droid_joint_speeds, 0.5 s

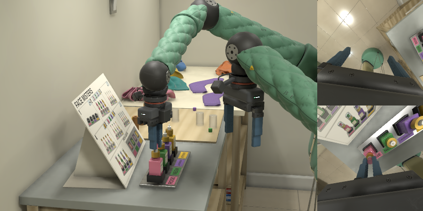R joints 119 -3 -109 89 120 -72 109, 652 301 124, 0 0 -100, -44 -90 0, 14. L joints 110 97 -76 134 113 -116 76, 395 518 236, 0 0 -100, 57 -82 0, 110. Torso joints 493. Camera 370 1767 642, 18 -95 -26, -98 -18 -1

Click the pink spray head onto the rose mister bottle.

[0.02, 0.01, 0.03, 0.00, 0.01, -0.03, 0.00, 1.00, 0.00, 0.00, 0.00, 0.00, 0.00, 0.00, 0.00, 0.00, 0.000]
